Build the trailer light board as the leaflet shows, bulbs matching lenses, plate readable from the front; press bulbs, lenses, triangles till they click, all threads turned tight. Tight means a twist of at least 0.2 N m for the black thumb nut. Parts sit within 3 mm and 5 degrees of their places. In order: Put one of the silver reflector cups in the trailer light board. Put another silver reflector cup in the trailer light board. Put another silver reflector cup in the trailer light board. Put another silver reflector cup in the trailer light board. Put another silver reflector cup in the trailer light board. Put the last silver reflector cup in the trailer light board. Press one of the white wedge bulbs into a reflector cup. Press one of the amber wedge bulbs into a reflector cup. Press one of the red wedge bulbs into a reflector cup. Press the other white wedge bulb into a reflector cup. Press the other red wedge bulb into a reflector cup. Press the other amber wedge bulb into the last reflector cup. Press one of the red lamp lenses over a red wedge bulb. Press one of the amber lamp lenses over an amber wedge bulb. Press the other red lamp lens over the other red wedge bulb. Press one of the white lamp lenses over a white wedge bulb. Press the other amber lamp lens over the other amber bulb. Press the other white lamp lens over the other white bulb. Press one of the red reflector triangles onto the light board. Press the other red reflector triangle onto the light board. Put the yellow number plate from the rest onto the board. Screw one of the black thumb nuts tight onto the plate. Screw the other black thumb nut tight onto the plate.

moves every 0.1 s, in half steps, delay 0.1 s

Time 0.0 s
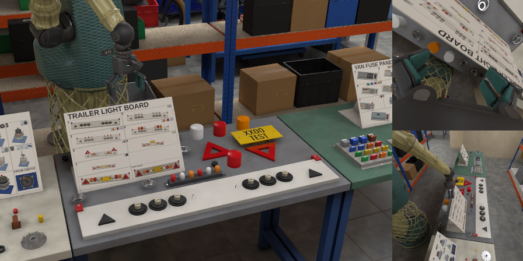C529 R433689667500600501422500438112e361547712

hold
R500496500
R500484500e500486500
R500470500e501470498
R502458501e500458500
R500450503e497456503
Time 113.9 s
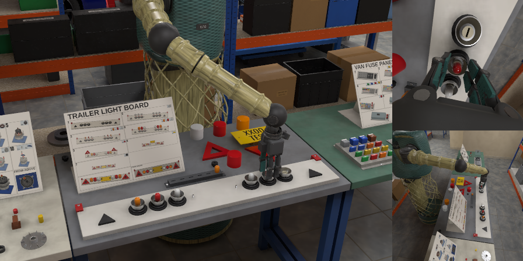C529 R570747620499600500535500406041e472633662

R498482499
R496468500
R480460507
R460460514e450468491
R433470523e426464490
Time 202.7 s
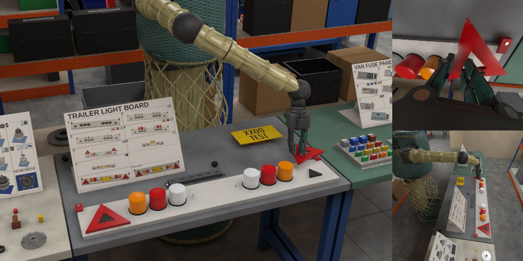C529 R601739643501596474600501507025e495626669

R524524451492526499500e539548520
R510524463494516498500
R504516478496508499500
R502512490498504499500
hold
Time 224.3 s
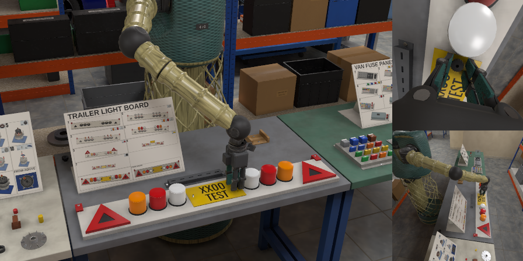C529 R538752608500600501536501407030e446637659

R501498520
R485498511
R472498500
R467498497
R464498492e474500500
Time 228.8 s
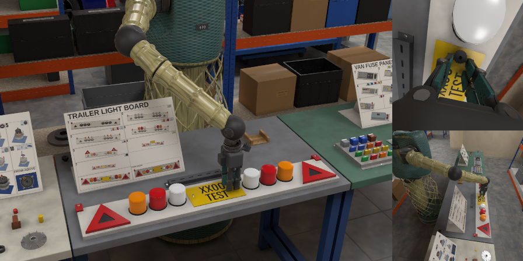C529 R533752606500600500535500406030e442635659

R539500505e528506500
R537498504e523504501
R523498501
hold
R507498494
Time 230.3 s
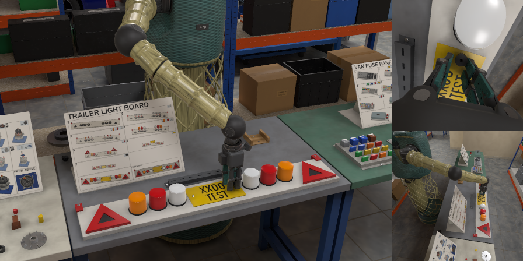C529 R533752607501600499535499406029e442634659

R517498490
R530500501
R539500505
R536500506
R521500513
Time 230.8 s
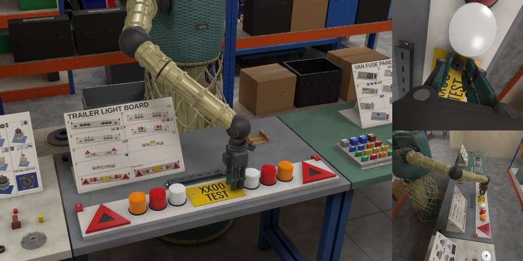C529 R538752608500600501535501406030e446636659

R501500520
R485500511
R472498500e472502500
R467498497
R464500494
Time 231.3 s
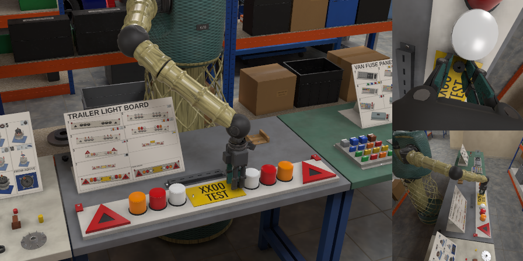C529 R537752609501600499535499406030e445635659

R477500487
R492500482
R514500491
R529498498
R539498505
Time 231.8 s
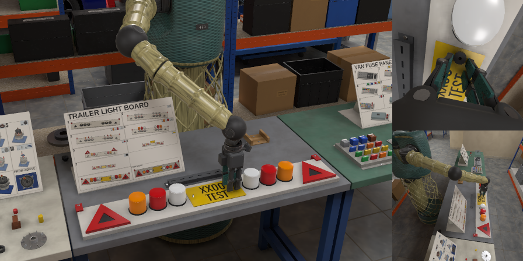C529 R534752607500600501535501406030e443636659

R538498507498500499500e526506500
R521498506498492499500e506506500
R506498507497482497503
R496498505498472499503
R497500503498466499500
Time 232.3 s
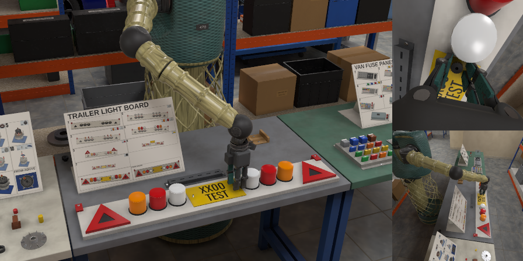C529 R539752609500600500545500411033e446636659

R500500500500476500500
R498500499500492500500
hold
R498498499500502500478
hold
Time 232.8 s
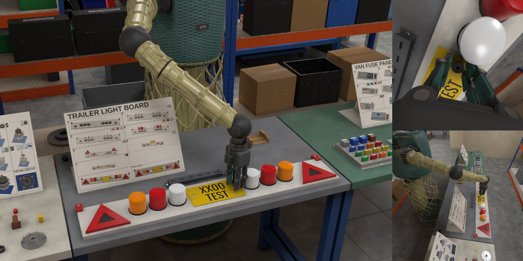C529 R538752609500600500556500417028e446636659

R502498501500500500500
hold
R502498501500502500500
R504498501500512500500
R504498501500526500500e497504501
R502498501500534500500
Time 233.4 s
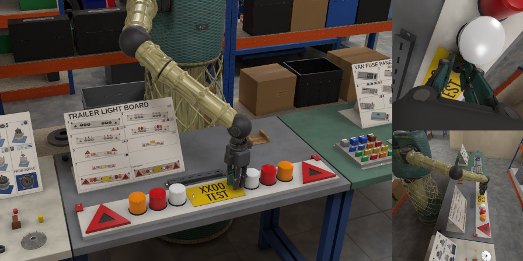C529 R538752609500600500554500416024e446635659

R502498501501534498500
R502498501501534498500
R502498501500534500500
R502498501500534500500
R502498501498532499500e498502499
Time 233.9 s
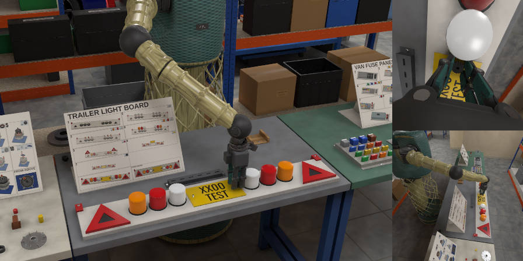C529 R538752609500600500526500404023e447635659

R502498501498520499500
hold
R502498501500504500500
hold
R502498501500502500510
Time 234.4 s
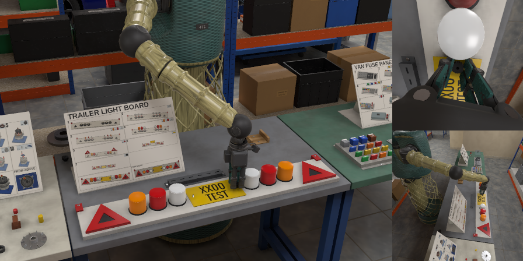C529 R538752609500600500512500401023e446635659

R500498500500502500509
R500500500
hold
R500498500
R500488500
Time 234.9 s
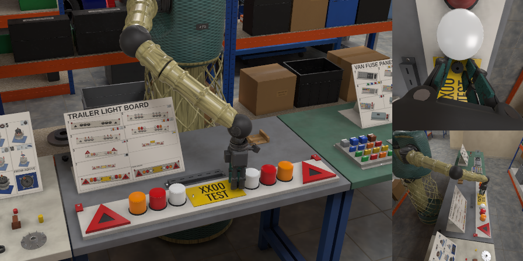C529 R538752609500600500511500401032e446635659

R499476502
R491470507
R481466514500502500500
R465456523
R451442532502502501506e431452505
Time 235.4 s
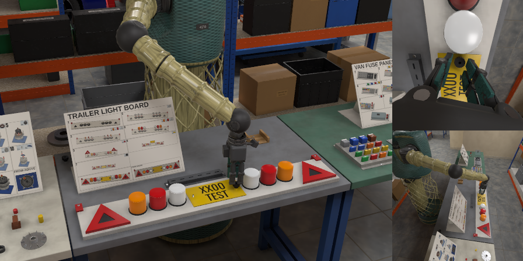C529 R536746610500600499511499401032e443630659

R434430541502504501500e415446509
R424422550e403438516
R418418554502504501500e399436522
R418418554502504501500e396446528
R418420554502504501500e396450534
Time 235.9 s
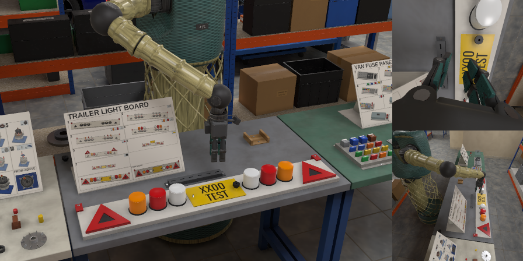C529 R518727621500600499508499400038e419614662

R416420555504504501504e398454539
R414420554504504501500e398458546
R411422555502504501505e398464552
R409428556502504501500e395474558
R407430556504504501500e398480563
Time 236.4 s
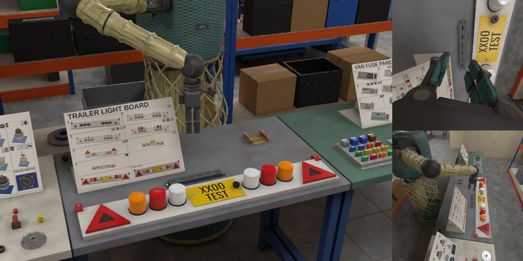C529 R495705636501600499504499400047e390602674

R406436553503504503500e396490568
R401440553501506503500e393504576
R397446554502506501500e391514584
R393454552504504501500e394526589
R390462551503504503500e396544594
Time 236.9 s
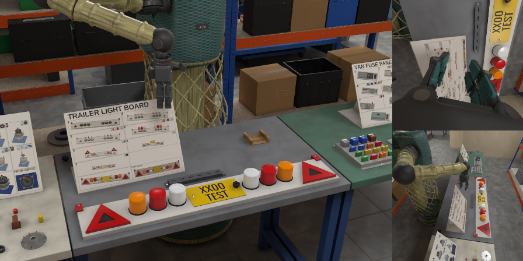C529 R468688650501600499499499400046e359601694

R386470549501506503500e402560601
R385480547501506503500e409572606
R385490545503506503500
R383504540503506503500
R383518535501506503500
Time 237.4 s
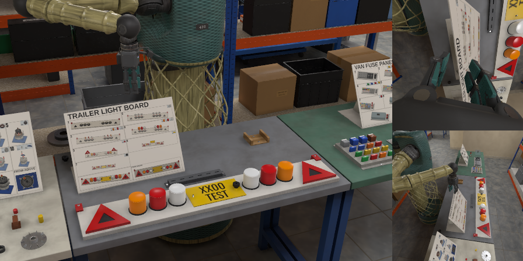C529 R437680663501600499494499400046e332619723

R383536529501506503500
R386554522
R394570512501504503500e477574596
R400580503501506503500e482556588
R406588497e491548572
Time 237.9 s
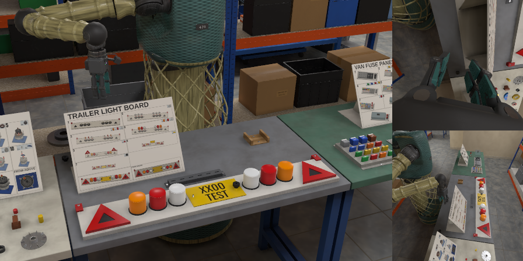C529 R407692670501600499490500401046e320646753

R412596493501504503500
R420602490
R425604488499504502500
R431604485
R434604482499502502500e500508511
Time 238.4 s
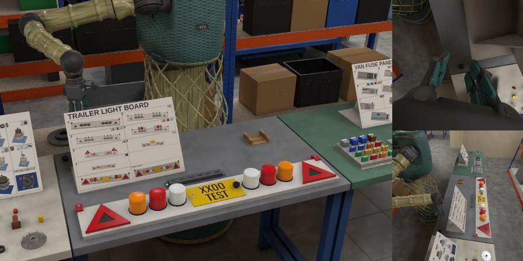C529 R384718667501600501486501401046e318654768

R443596482499502502500e501504498
R454586482e501500492
R463570485497502501500
R471554491
R481536494
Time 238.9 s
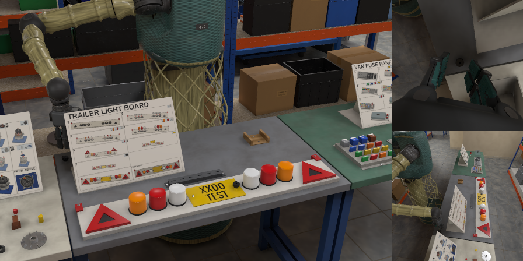C529 R370743662501600500484501401046e318655767

R491520496
R498508499
hold
hold
hold
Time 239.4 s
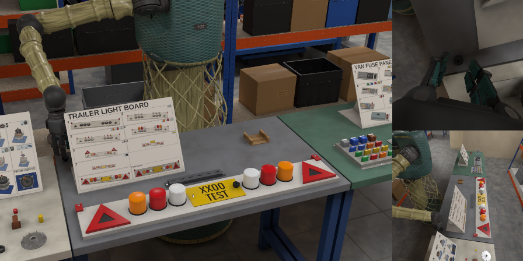C529 R366749661501600500484500401046e319654765

hold
hold
R506498502
R507498503
R507498503
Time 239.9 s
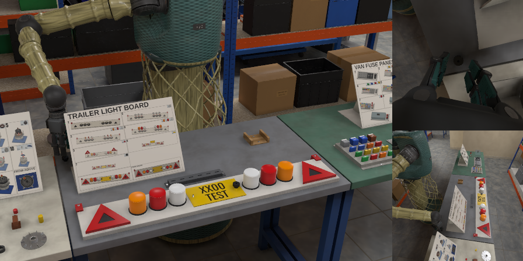C529 R367749661501600500484500401046e318654765

hold
hold
hold
R503514499
R503526497
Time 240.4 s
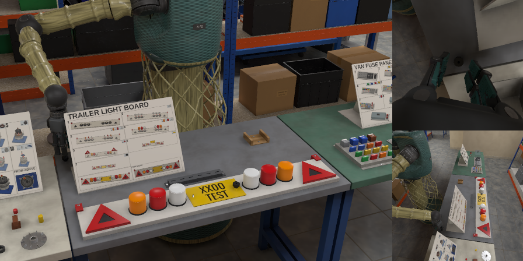C529 R367748661500600500484500401046e318654765

R501534496
R499536497e504496480
R500528500500502500500e503496482
R499518502e502498490
R499508502500500500500e501502496
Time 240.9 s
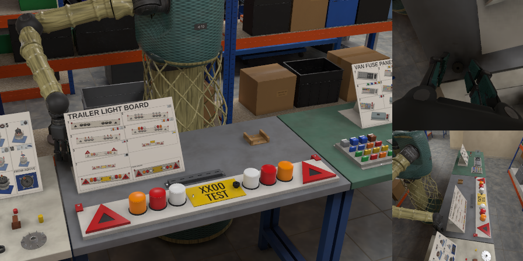C529 R368756661500600500483500401046e319652760

hold
R500500500
hold
hold
hold
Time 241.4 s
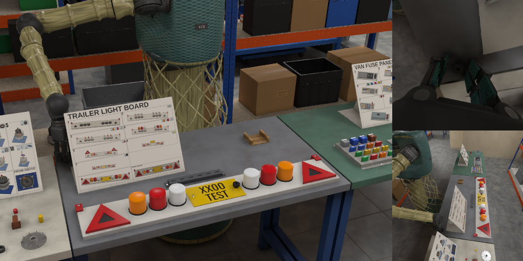C529 R368757661500600500483500401046e319652760

R500500500
R498500499
hold
hold
hold
R502498501499500502466
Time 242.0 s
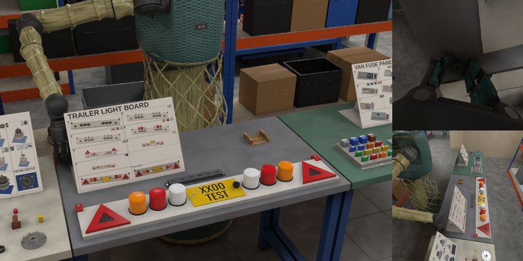C529 R367757660500600500483500401046e319652760

hold
R504498501500500500500
hold
R502492501
R502474501
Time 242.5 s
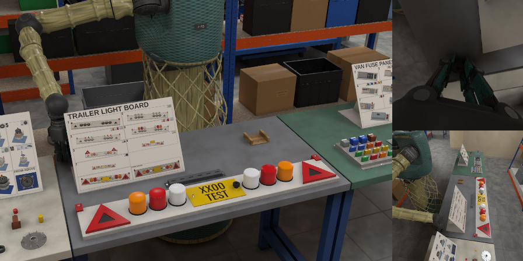C529 R367757660500600500483500401023e319652760

R504452501500498500500
R506430502e496510526
R508410501e498516527
R512390498502496501500e499512519
R517378496502494501500
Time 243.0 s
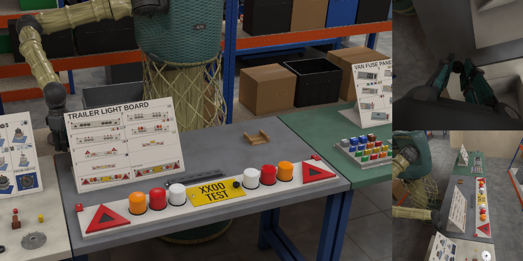C529 R367742660500600499484499401023e318655767

R522376494502496501500
R527376491502496501500
R534376485502494501500e503488471
R545380479502492501500
R557388471502492501500
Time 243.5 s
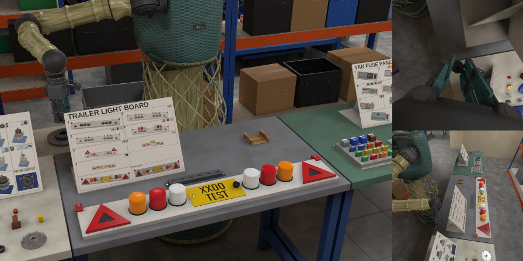C529 R372708658500600499489499401023e318653765

R570402465502490501500
R583418458501490498500
R596440448501488498500
R606464443500488500500
R612490441500488500500
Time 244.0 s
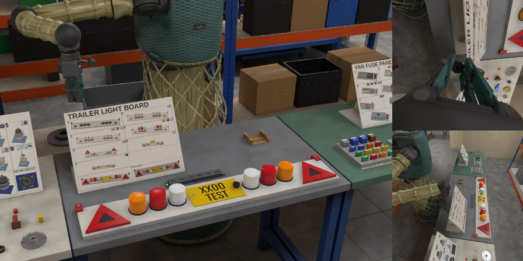C529 R392683648500600500498500400023e322637743

R613510442498488499500
R613520444499488497500
R611526443499488497500
R610530445499490497500
R609534446499490497500
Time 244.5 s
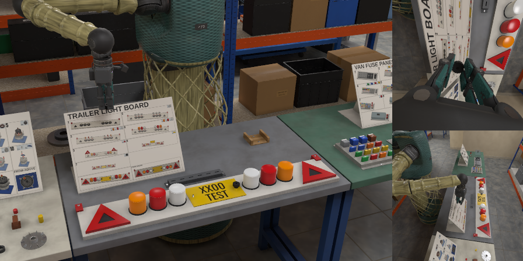C529 R424685632499600501509501400023e339614714

R607536448499488497500e584468413
R606540449497488497500e590480415
R609544453496490499500e592486420
R613544459498490499500
R614550463498490499500
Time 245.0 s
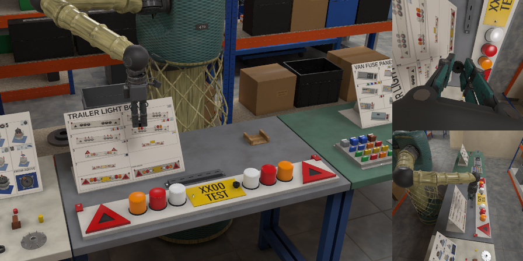C529 R454695618499600501519501402023e364604689

R613556465496490499500e599510434
R606564467498492499500e597524439
R596574465499492497500
R585584460499492497500
R573592458498492499500e590550458
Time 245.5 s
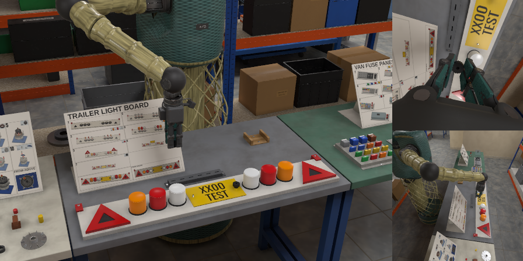C529 R483711608499600501528501404023e393607671

R556594457496492499500e576562466
R538592459496494499500e562562475
R520580465496496499500
R511566472
R504548480498498499500
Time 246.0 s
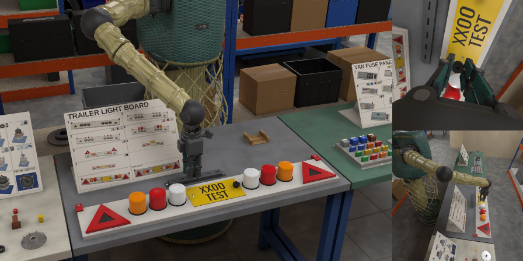C529 R498735597500600501534501406023e414622662

R501530487
R498516493
hold
hold
R499500502
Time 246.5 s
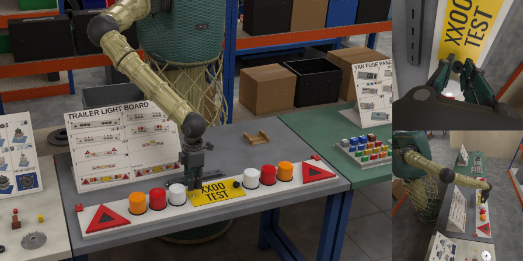C529 R498743594500600500535500406023e418627661

hold
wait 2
R498500499
hold
R500498500
R502498501
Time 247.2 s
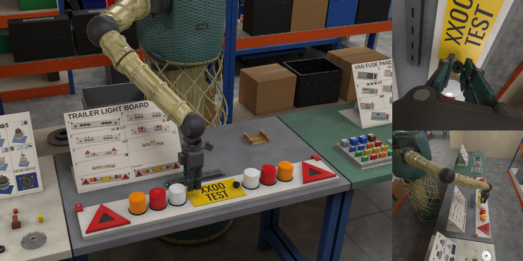C529 R498743594500600500535500406023e418627661

hold
hold
R500510500
R498522499e503518499
R500528500e504520500
R501524498e504518500
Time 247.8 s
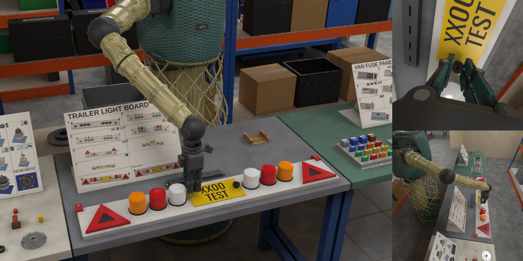C529 R498747594500600500535500406023e418629661

R500520500
R499518502
R502512501
R502514501
hold
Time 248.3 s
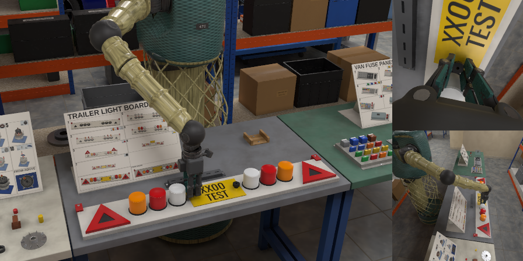C529 R498750594500600500535500406023e420632661

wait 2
R500508500
R500504500
R501504503
R502506501
hold
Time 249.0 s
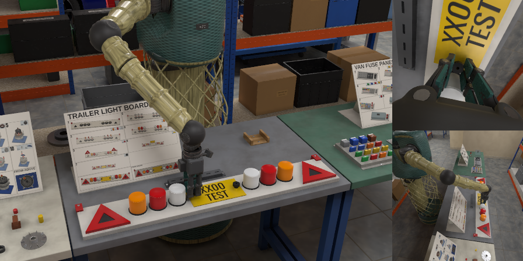C529 R498750594500600500535500406023e420631661

R498504499
hold
R498506499
hold
R497508501
hold
R498508499
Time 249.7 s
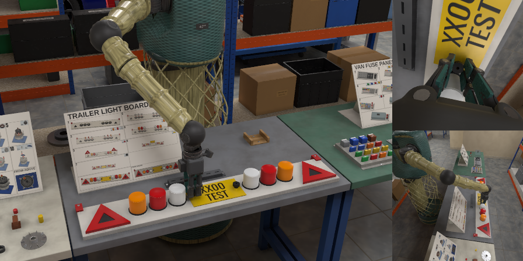C529 R498750594500600500535500406023e420632661

R498502499500502500500
R498504499
R498506499498500499500
hold
R500508500
R500508500500500500500
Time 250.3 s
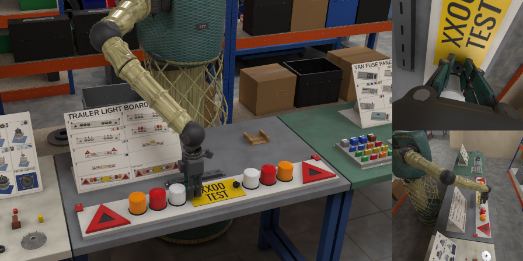C529 R498751594501600500534500406023e420632661

hold
hold
R500508500503500499500
hold
R499506502500500500500
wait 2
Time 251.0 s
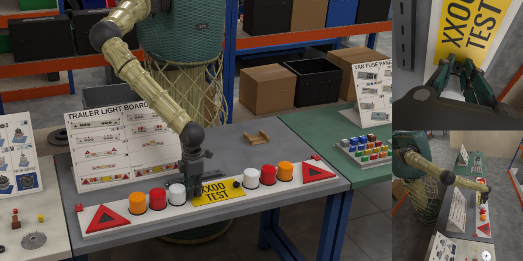C529 R498751594501600501534500406023e420632661

R500500500
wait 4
R502500501500500500510
R502500501500500500505
hold
hold
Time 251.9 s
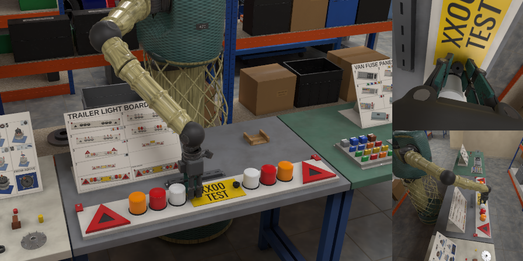C529 R498751594501600501534500406034e420632661

R499500502
R493502506499500502500
R491502505499500504500
R498502493
R506502485
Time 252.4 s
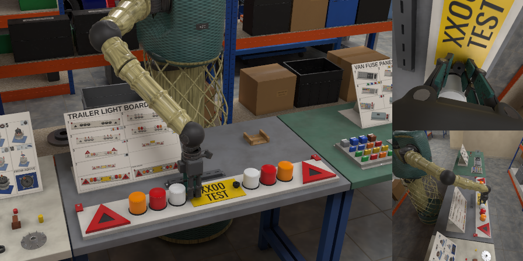C529 R498752594500600500535500406029e420631661

R519500490
R530498499
R537498504
R538498508e513500499
R520498514e496502500
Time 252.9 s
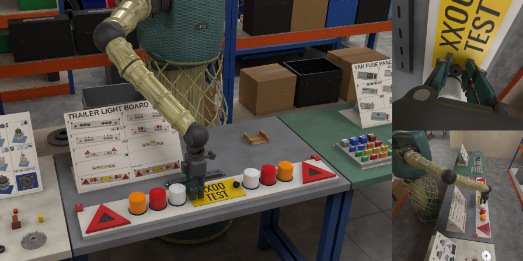C529 R501752594499600501534501406031e424632660

R502498518e484494502
R482498508
R470498499
R467498496
R468498494
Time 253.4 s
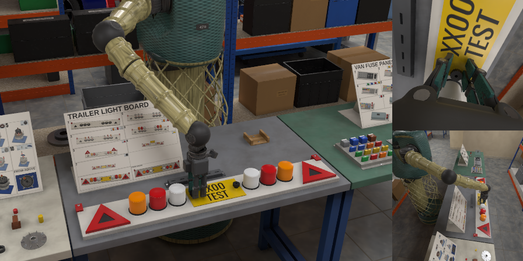C529 R501752596500600500535500406030e422631660

R482498486
R501498481
R521498491
R532498500e518504498
R539498505e518502498
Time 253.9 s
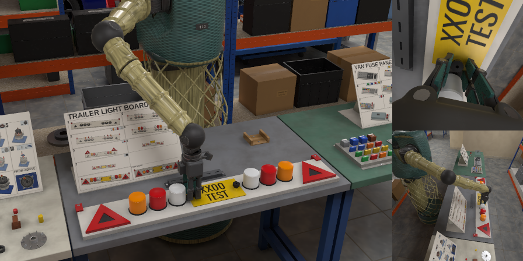C529 R498752593500600501534501406030e422632661

R536498508e516500498
R520498514
R503496519
R483498510
R470498499
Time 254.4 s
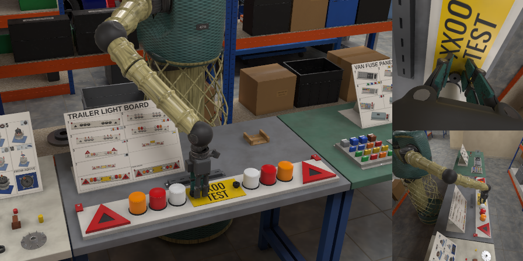C529 R504752596499600500534500406030e424631660

R464498494
R468498494
R482498486
R501498481e509514499
R521498491
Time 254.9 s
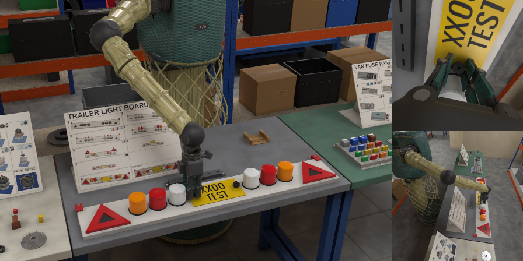C529 R497752594500600500535500406029e420631661

R532500500
R537500504
R538498508
R522498515
R503498519
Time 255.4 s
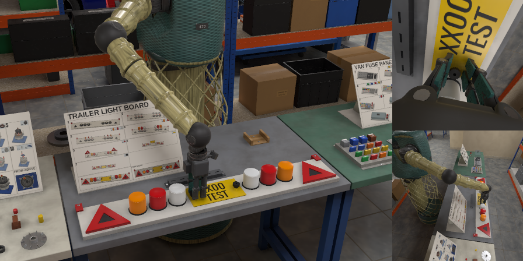C529 R503752595499600501534501406030e425632660

R482498508
R468498498e472500506
R463498496e472502506
R468498494e481502503
R482498486e497504501
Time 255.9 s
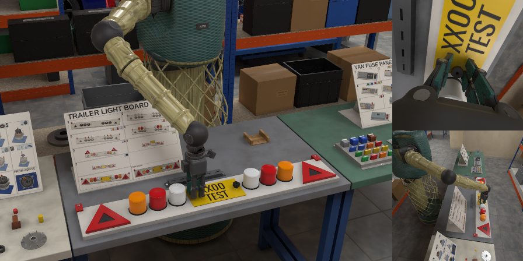C529 R500752595500600500535500406030e421631661

R501498481e512512498
R519498490e521508495
R532498500
R539498505
R538498508
